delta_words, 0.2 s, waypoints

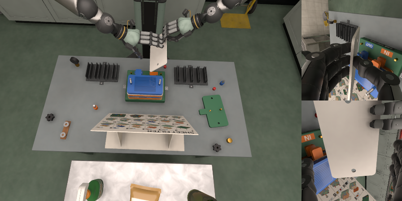R 12 647 520, 77 64 -2, 64 -77 -1, 126, tips 0 -76 145, 23 74 147, 0 74 147, -23 74 147. L 90 641 591, -78 63 2, 63 78 -2, 0, tips 0 9 143, 23 -7 146, 0 -6 147, -23 -6 146. Base. Camera 906, 2 93 37, 100 -3 0

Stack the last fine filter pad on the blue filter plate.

R right 3 down 2t500500500i500500500m500499500r500499500 L right 0t500471482i500517491m500519491r500518490 B500500500
